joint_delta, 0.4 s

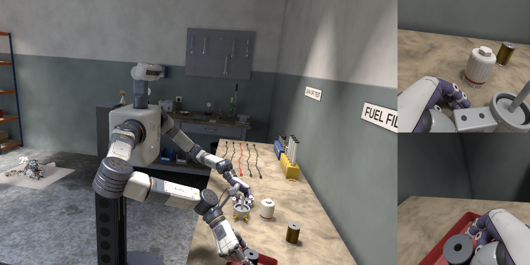R joints 80 74 -102 102 19 -63 160, 610 -511 957, 74 5 -67, 7 -100 0, 25, tips 15 20 124, 15 74 125, 6 45 63, -10 43 56, -22 41 51. L joints 42 21 -59 92 33 -41 78, 596 -81 901, 0 -76 -65, -100 0 0, 42, tips 15 -18 124, 24 -75 126, 6 -75 125, -10 -40 66, -22 -39 60. Torso joints 714. Base. Camera 515 -1205 1531, -13 96 -26, 99 15 7

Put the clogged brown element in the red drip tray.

R474492504488482509520486t500503500i500497500m500500500r500499500l500500500 L500500500499500501500499t500501500i500499500m500499500r500500500l500500500
